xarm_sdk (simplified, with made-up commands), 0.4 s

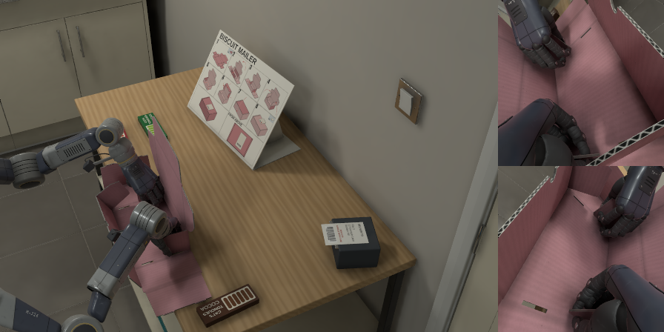R 587 -101 835, 18 -18 -97, 28 95 -13, 7, tips 12 40 123, 20 54 120, 4 71 122, -12 75 122, -28 77 109. L 598 117 836, 19 17 -97, -23 96 12, 13, tips 14 -28 126, 20 -40 113, 4 -71 123, -12 -73 122, -27 -74 109. Base. Camera 299 -1198 2092, 33 68 -65, 90 -44 0
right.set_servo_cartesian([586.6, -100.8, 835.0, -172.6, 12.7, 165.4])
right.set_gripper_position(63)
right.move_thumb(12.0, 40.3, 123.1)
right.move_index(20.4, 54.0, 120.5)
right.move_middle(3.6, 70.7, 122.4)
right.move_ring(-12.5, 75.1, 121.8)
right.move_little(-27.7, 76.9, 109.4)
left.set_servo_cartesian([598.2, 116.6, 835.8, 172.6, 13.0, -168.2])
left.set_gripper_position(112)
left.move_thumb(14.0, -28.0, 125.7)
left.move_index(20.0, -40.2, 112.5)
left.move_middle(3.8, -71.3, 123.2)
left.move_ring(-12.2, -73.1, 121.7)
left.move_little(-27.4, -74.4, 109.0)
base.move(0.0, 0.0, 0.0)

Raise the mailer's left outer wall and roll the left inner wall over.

right.set_servo_cartesian([586.5, -104.7, 820.9, -171.9, 11.8, 165.5])
right.set_gripper_position(668)
right.move_thumb(15.8, 2.4, 122.7)
right.move_index(21.3, 92.5, 124.3)
right.move_middle(4.6, 96.2, 124.2)
right.move_ring(-12.5, 90.7, 121.8)
right.move_little(-27.8, 92.7, 108.0)
left.set_servo_cartesian([597.6, 117.9, 819.5, 171.8, 11.8, -168.2])
left.set_gripper_position(0)
left.move_thumb(17.8, -35.8, 124.3)
left.move_index(20.0, -35.9, 109.7)
left.move_middle(4.0, -72.7, 124.8)
left.move_ring(-12.2, -73.0, 121.7)
left.move_little(-28.1, -74.4, 109.0)
base.move(0.0, -0.1, 0.0)
